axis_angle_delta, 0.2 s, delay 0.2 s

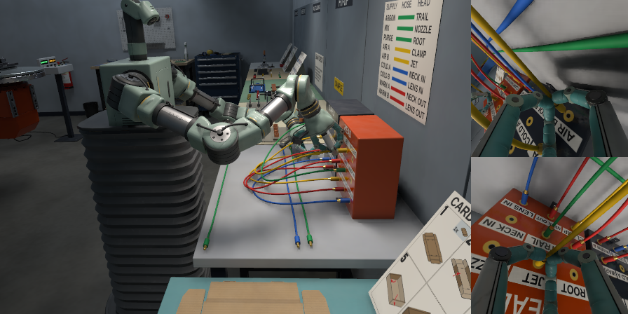R 683 -219 166, 51 7 -86, 0 100 9, 3, tips 0 -15 132, 2 3 132, -7 7 132. L 650 115 36, 35 -77 -54, 6 59 -80, 2, tips 0 13 134, -1 -2 133, -10 -6 132. Camera 464 -1284 553, -8 93 -35, 100 7 -5

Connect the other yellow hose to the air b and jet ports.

right position: 0.4 0.0 -0.2; rotation: -0.26 0.02 0.97 0.3; gripper: 1.1; thumb: 0.0 1.9 -1.4; index: -2.2 -1.4 -2.3; middle: 1.9 -1.4 -2.1
left position: 0.3 0.0 0.4; rotation: -0.03 0.83 0.56 5.3; gripper: 0.3; thumb: 0.0 -1.4 -1.0; index: -1.5 1.1 -1.6; middle: 1.7 1.0 -1.4
